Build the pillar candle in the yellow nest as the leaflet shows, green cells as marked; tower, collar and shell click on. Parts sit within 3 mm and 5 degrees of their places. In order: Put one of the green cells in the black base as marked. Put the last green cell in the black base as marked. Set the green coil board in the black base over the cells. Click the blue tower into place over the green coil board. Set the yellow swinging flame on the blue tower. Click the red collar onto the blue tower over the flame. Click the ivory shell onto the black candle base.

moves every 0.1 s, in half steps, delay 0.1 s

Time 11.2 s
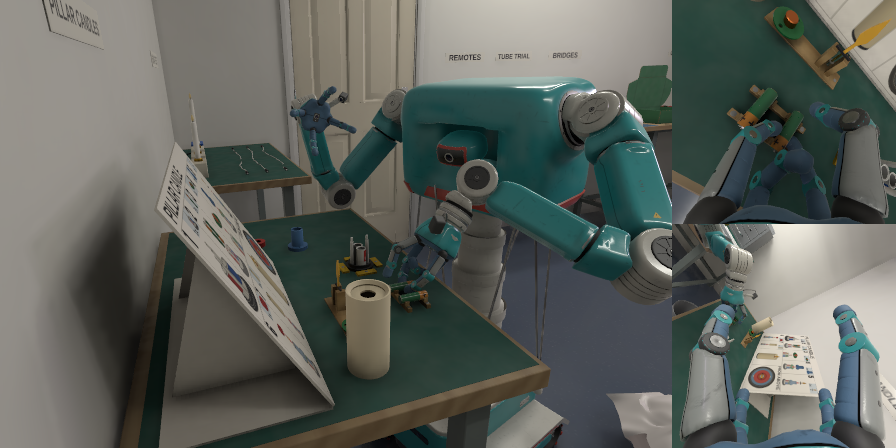C519 R494524490524507403408470475126t500427623i572500623m500572623r428500623e502584566 L530586409441576474425436482014t500544623i512500626m500517579r489500625e620571390

Lr510500495
L500496500
L501488501
L501476501
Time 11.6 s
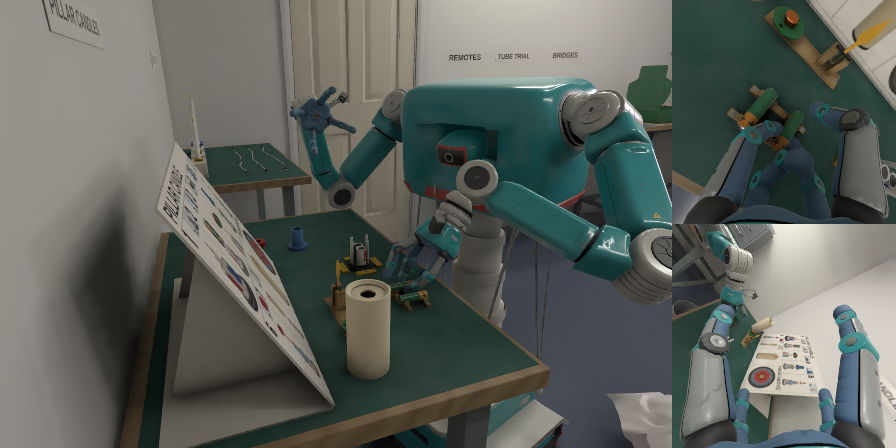C519 R494524490524507403408470475126t500427623i572500623m500572623r428500623e502584566 L530586409441576474425436482014t500544623i511500625m500517579r489500625e620570390

L500460500i496500497r503500497
L501450499i495500497r504500498
L501456501i493500497r505500497
L501470501i490500495r508500496
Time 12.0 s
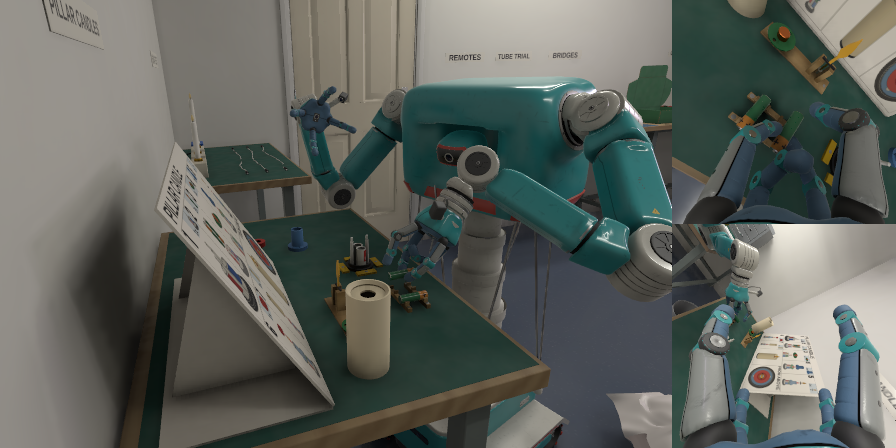C519 R494524490524507403408470475126t500427623i572500623m500572623r428500623e502584566 L530578409441576474425436481014t500544623i512500625m500517579r489500624e617567388

L501484501r510500495
Li490500495
hold
hold
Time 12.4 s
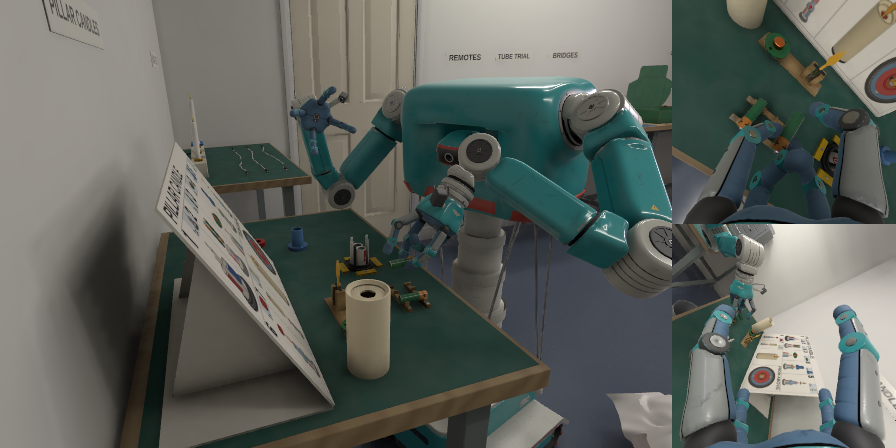C519 R494524490524507403408470475126t500427623i572500623m500572623r428500623e502584566 L530575409441576474425436481014t500544623i511500624m500517579r489500624e616566388

L498494504492512497500
L495488507483524494500
L491482514472540490500
L488480522461554487500
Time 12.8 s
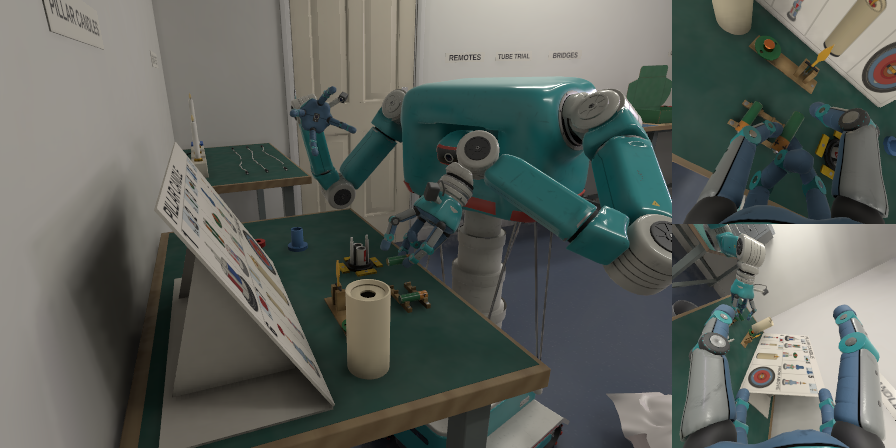C519 R494524490524507403408470475126t500427623i572500623m500572623r428500623e502584566 L529573410440576474422438497014t500544623i511500624m500517579r489500624e615564386

L486478524452564487500
L485478525450568487500
L485478525448568485500
L485480525445568485500
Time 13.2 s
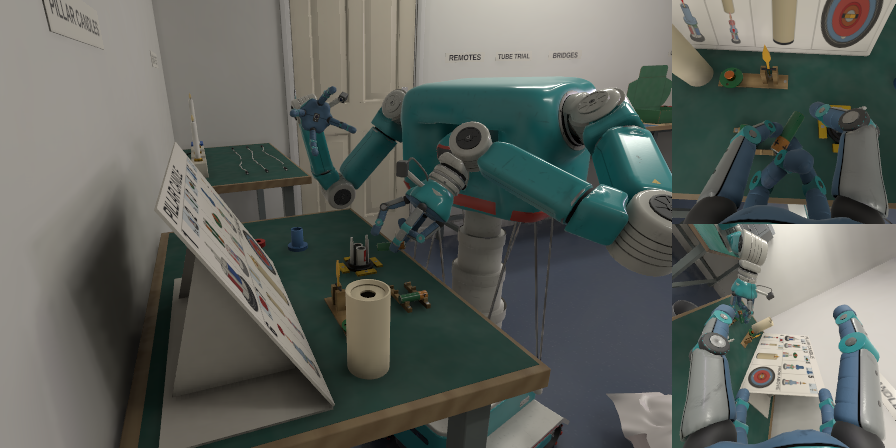C519 R494524490524507403408470475126t500427623i572500623m500572623r428500623e502584566 L525569415437574477429456555014t500544623i511500624m500517579r489500624e611553382

L485482525444570486500
L485482525447568487500
L485484525445566488500
L484486523442566488500
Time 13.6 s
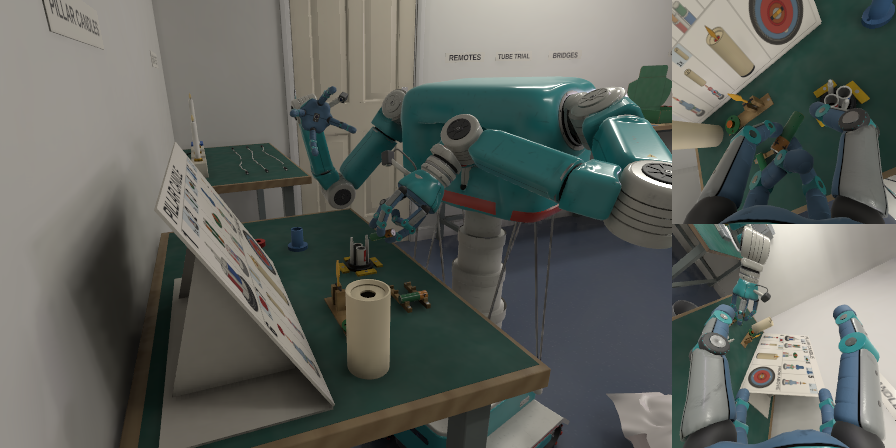C519 R494524490524507403408470475126t500427623i572500623m500572623r428500623e502584566 L522565420433572480466495594014t500544623i511500624m500517579r489500624e606541379

L484486523442566488500
L485488525444566489500
L485490525442566491500
L485492525440566491500
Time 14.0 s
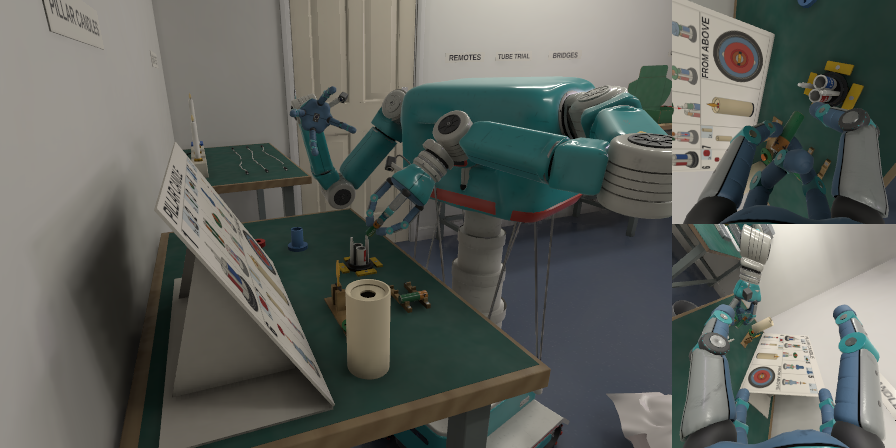C519 R494524490524507403408470475126t500427623i572500623m500572623r428500623e502584566 L518563426430570483516538591014t500544623i511500624m500517579r489500624e601531379

L485494525440564491500
L485494525441564492500
L486496524442560493500
L488496519446554495500
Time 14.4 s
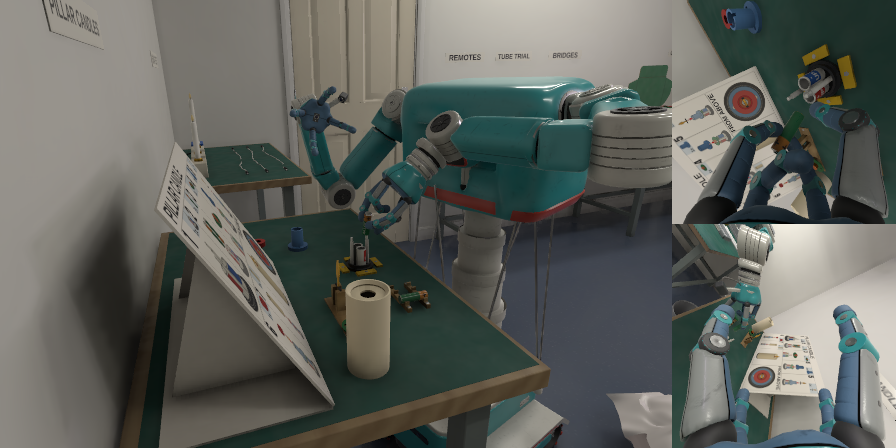C519 R494524490524507403408470475126t500427623i572500623m500572623r428500623e502584566 L514562431427567486555569548014t500544623i511500624m500517579r489500624e596522380

L489498515461540496500
L494498511475526496500
L498498507487512498500
L501496501496504501500
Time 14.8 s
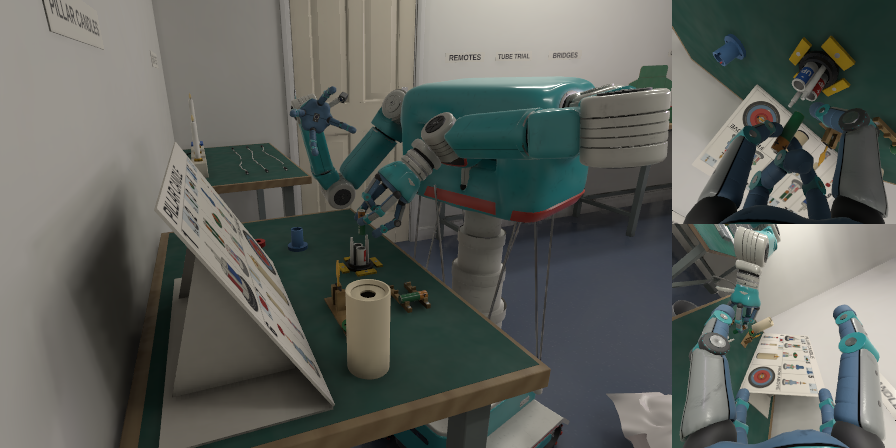C519 R494524490524507403408470475126t500427623i572500623m500572623r428500623e502584566 L512562434426566488565575512014t500544623i511500624m500517579r489500624e592517382

hold
hold
L500498503501500499500
L497502503
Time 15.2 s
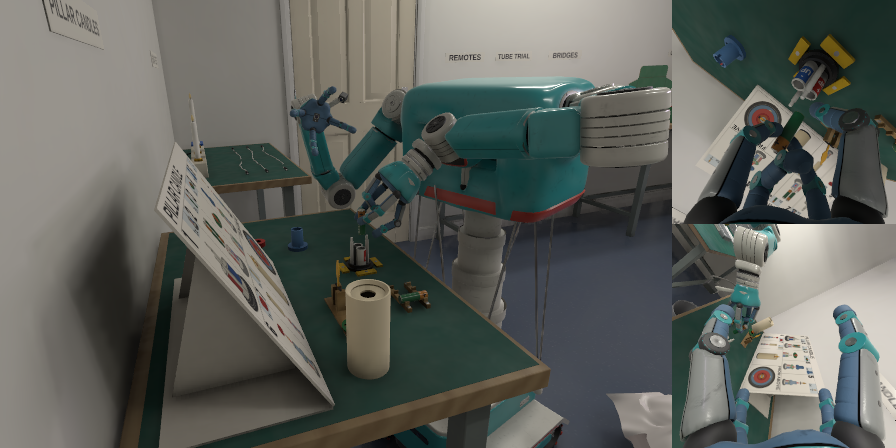C519 R494524490524507403408470475126t500427623i572500623m500572623r428500623e502584566 L512562434425566488565576510014t500544623i511500624m500517579r489500624e592516382

L497512503
L501522501
L501522501
L501520501
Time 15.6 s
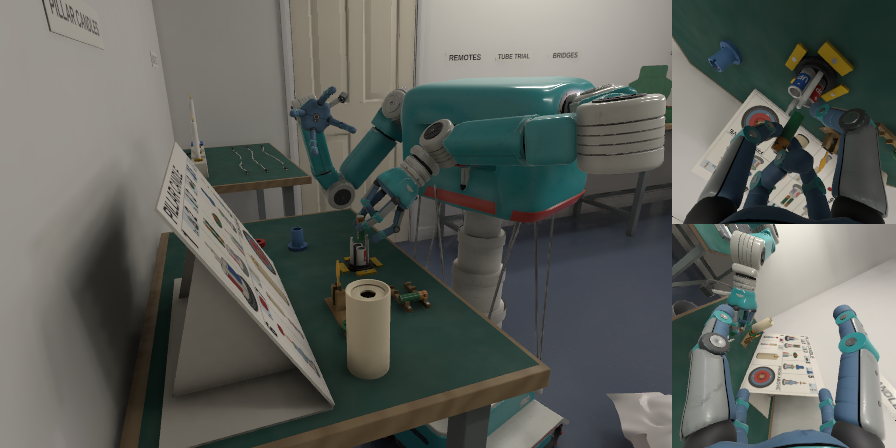C519 R494524490524507403408470475126t500427623i572500623m500572623r428500623e502584566 L511566434426566488565575511014t500544623i511500624m500517579r489500624e592518382

L501512501
hold
hold
L501498501
L501500501497500500500
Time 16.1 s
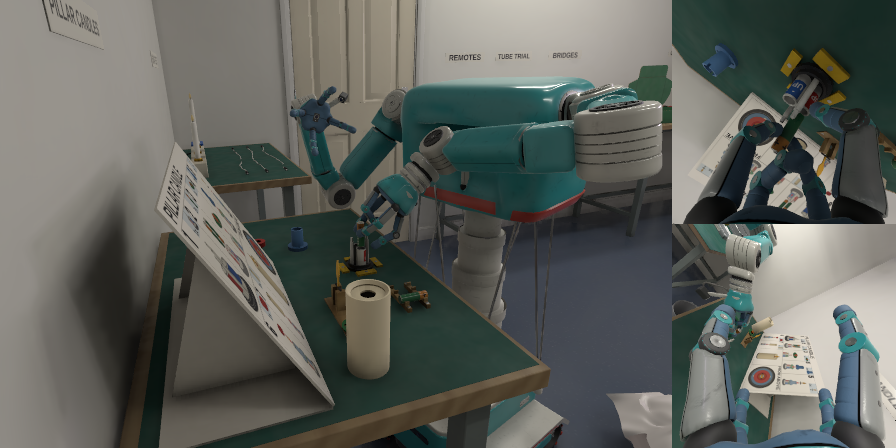C519 R494524490524507403408470475126t500427623i572500623m500572623r428500623e502584566 L511569434426566488565575511014t500544623i511500624m500517579r489500624e591521383

L501502501
L500504500
L500506500
L501508501
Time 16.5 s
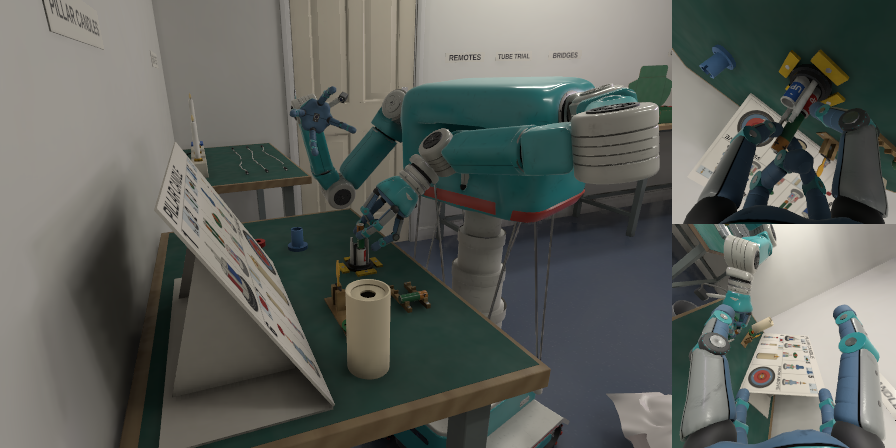C519 R494524490524507403408470475126t500427623i572500623m500572623r428500623e502584566 L511570434426566487565575510014t500544623i511500624m500517579r489500624e591521383

L501508501
L501504499
hold
L501498501
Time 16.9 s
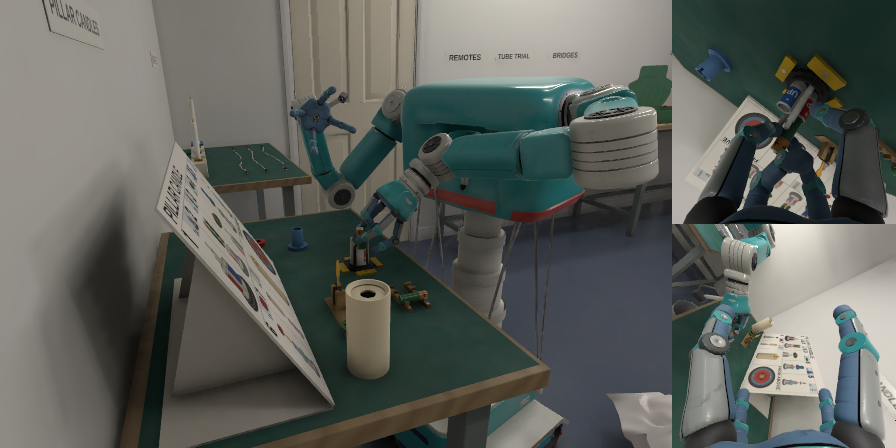C519 R494524490524507403408470475126t500427623i572500623m500572623r428500623e502584566 L511572434426566487565575510014t500544623i511500624m500517579r489500624e591523383

hold
hold
L501500501i496500499r504500499
L501504501i494500497r506500498
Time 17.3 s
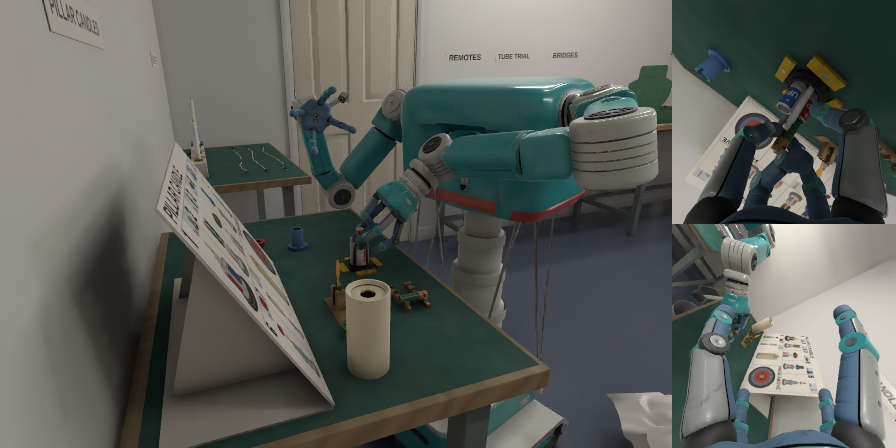C519 R494524490524507403408470475126t500427623i572500623m500572623r428500623e502584566 L511572434426566487565575510014t500544623i511500624m500517579r489500624e591523383

L501508501i492500496r508500497
L501510501i489500494r511500495
L500508500i487500493r513500493
L500504500i486500492r515500492
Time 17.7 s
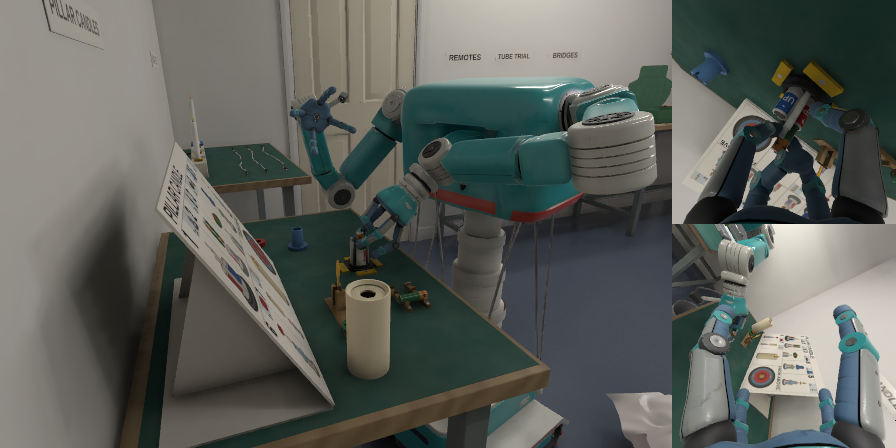C519 R494524490524507403408470475126t500427623i572500623m500572623r428500623e502584566 L511574434426566487565575510014t500544623i511500624m500517579r489500624e591525383

L501502501
hold
hold
hold
Li511500500r489500500
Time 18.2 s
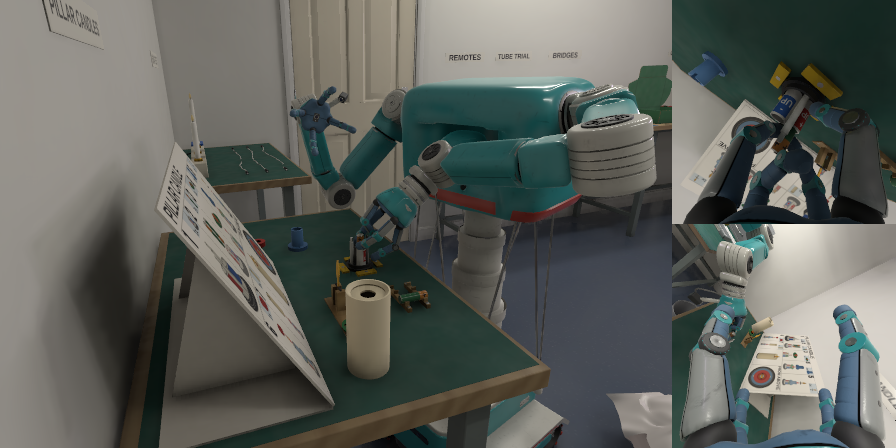C519 R494524490524507403408470475126t500427623i572500623m500572623r428500623e502584566 L511575434426566487565575510014t500544623i510500624m500517579r490500624e591525383

hold
Li512500499r488500499
hold
Li501500500r499500500
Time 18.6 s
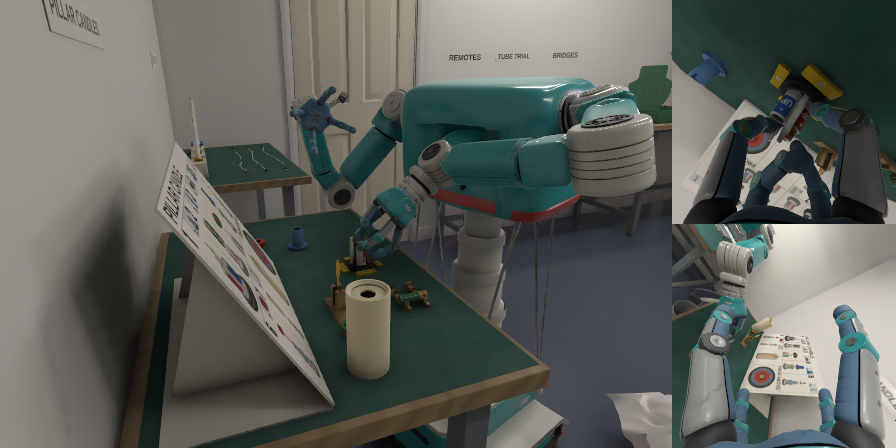C519 R494524490524507403408470475126t500427623i572500623m500572623r428500623e502584566 L511575434426566487565575510014t500544623i520500623m500517579r480500623e591525383

Li498500500r502500500
Lr503500500
Li497500500
hold
Lr501500500
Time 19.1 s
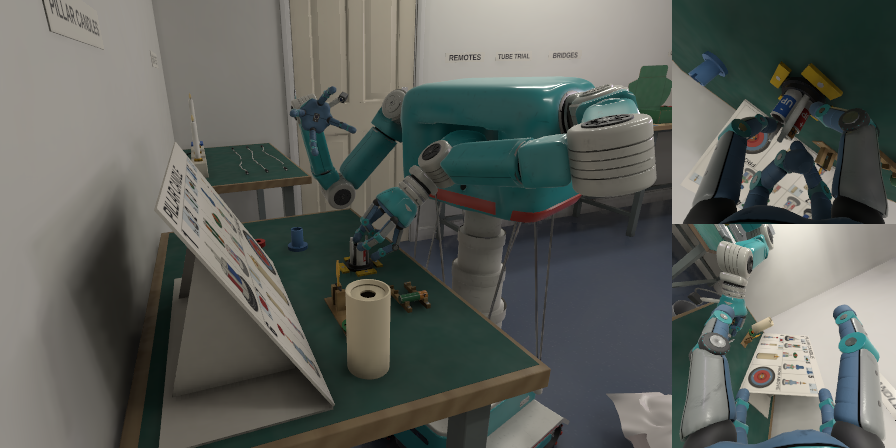C519 R494524490524507403408470475126t500427623i572500623m500572623r428500623e502584566 L511575434426566487565575510014t500545623i519500623m500517579r481500623e591525383

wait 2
L503488500
L503478500
L503468494503500494500
L506464486505500485500
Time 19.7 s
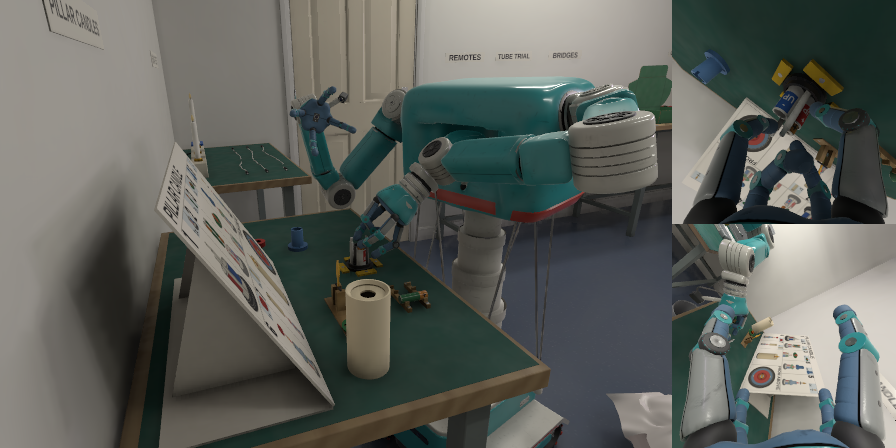C519 R494524490524507403408470475126t500427623i572500623m500572623r428500623e502584566 L511573434426566487565575510014t500545623i518500623m500517579r482500623e591524383

L511474474507500472500
L517488462512498459500
L520496454516496450500
L522502453516496444500
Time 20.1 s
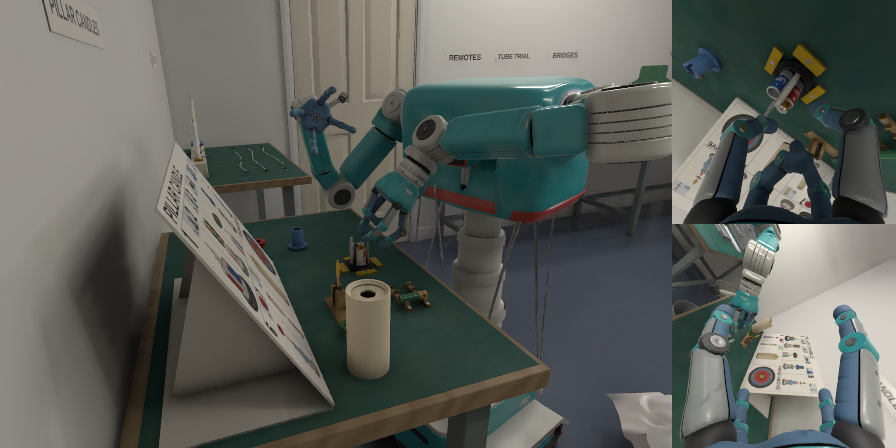C519 R494524490524507403408470475126t500427623i572500623m500572623r428500623e502584566 L514569428441580491579560515014t500545623i518500623m500517579r482500623e594514382

L522504453515498443500
L522506450515498443500
L522506450515496443500
L523508451514496441500
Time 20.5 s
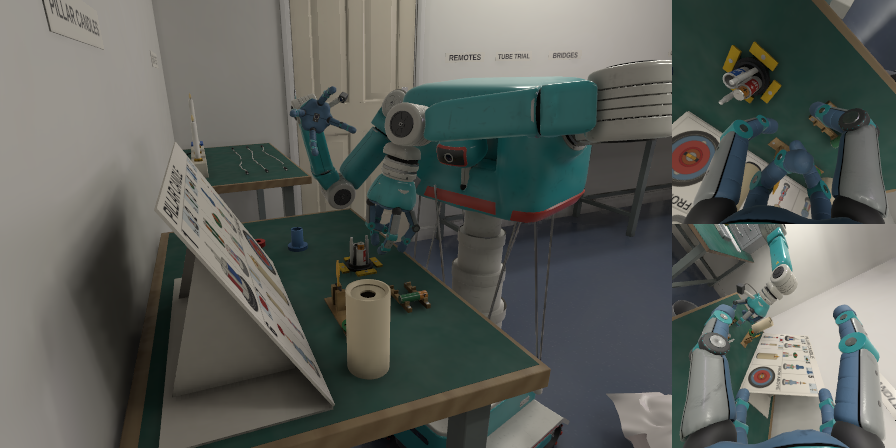C519 R494524490524507403408470475126t500427623i572500623m500572623r428500623e502584566 L519570417479598501595520523014t500545623i518500623m500517579r482500623e593509383

L522508450514496441500
L519508450512496442500
L518508451509496445500
L519506455506496451500
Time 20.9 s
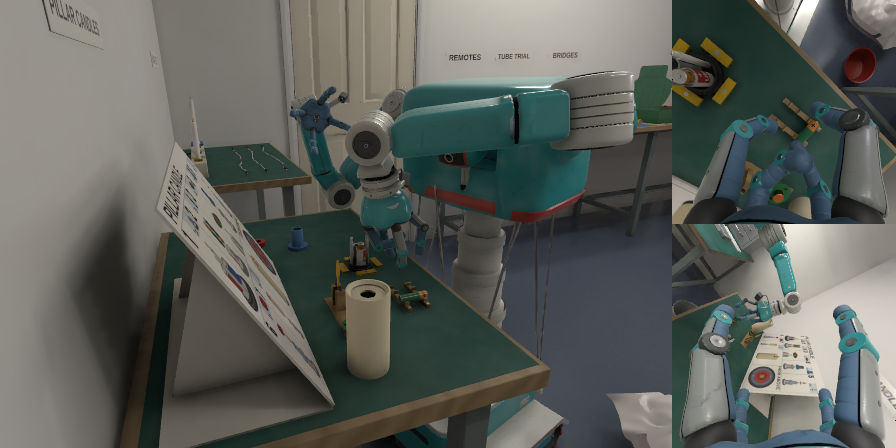C519 R494524490524507403408470475126t500427623i572500623m500572623r428500623e502584566 L525573406524596512593474526014t500545623i518500623m500517579r482500623e583513389

L515504467506498462500
L509502478504498475500
L505500487499500487500
hold
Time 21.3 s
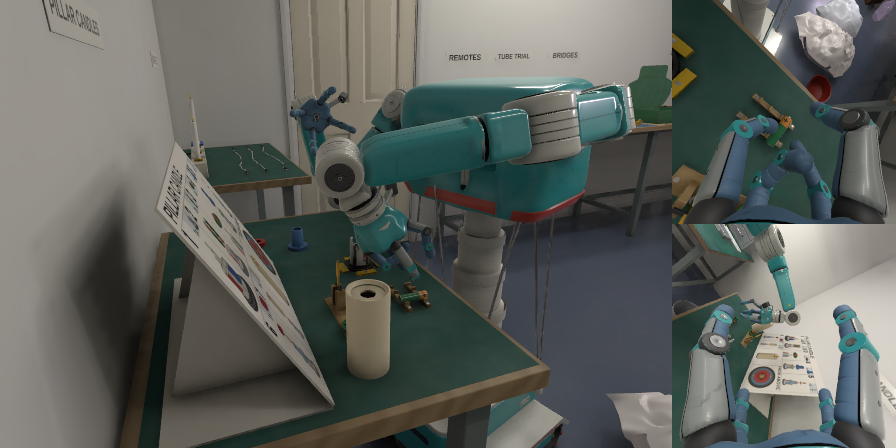C519 R494524490524507403408470475126t500427623i572500623m500572623r428500623e502584566 L528574398551584517581447525014t500545623i518500623m500517579r482500623e572518397

hold
hold
L501506499
L501516499500498500500
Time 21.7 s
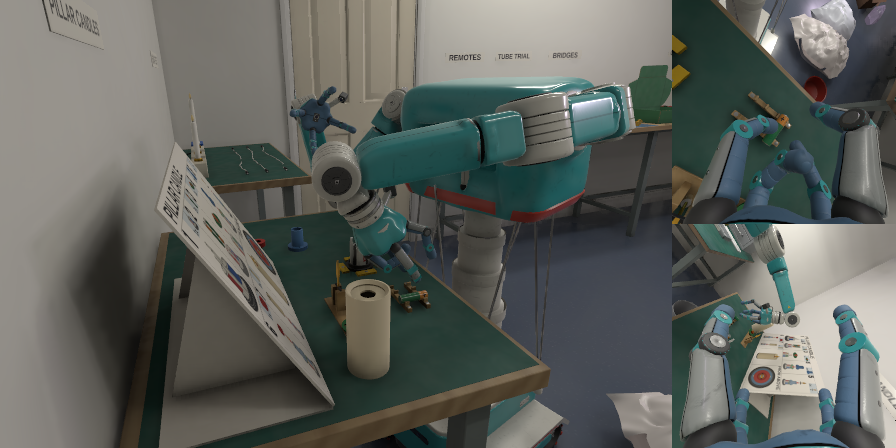C519 R494524490524507403408470475126t500427623i572500623m500572623r428500623e502584566 L529574398552584516580445525014t500545623i518500623m500517579r482500623e572518398

L503526497
L503532497500498500500
L501532499
L500526500
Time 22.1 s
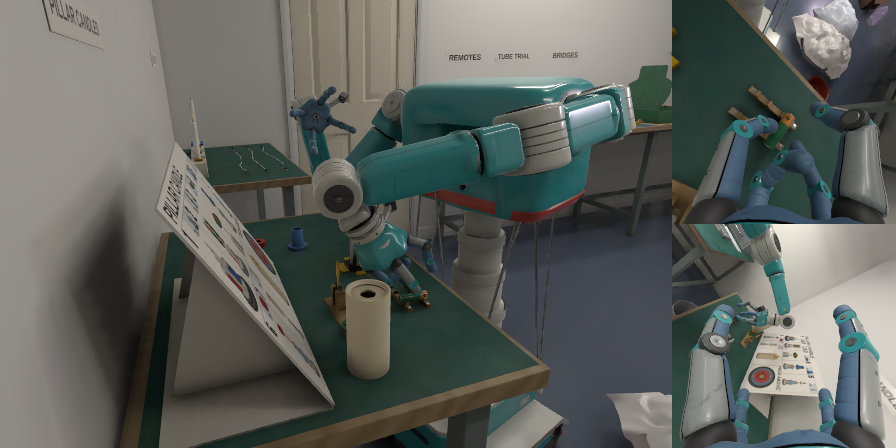C519 R494524490524507403408470475126t500427623i572500623m500572623r428500623e502584566 L529581397552583517579445526014t500545623i518500623m500517579r482500623e571522399

L500518500
L503512500
hold
L501498501
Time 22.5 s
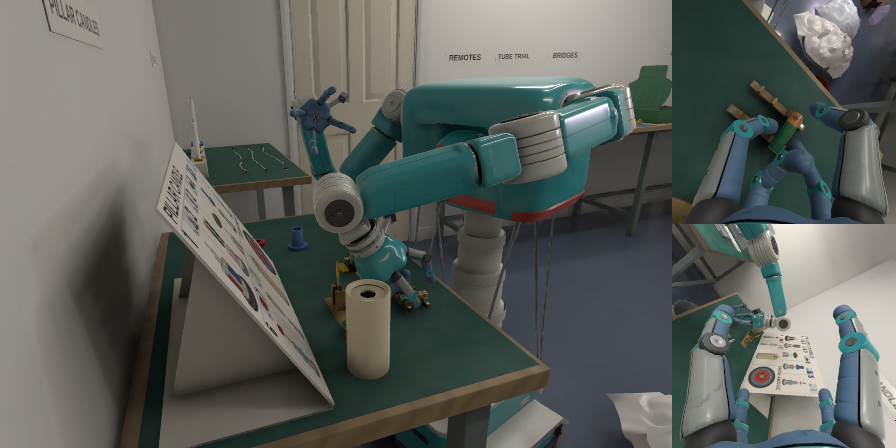C519 R494524490524507403408470475126t500427623i572500623m500572623r428500623e502584566 L529585397552584517579445526014t500545623i518500623m500517579r482500623e571525399

hold
hold
L501498501
L503500503
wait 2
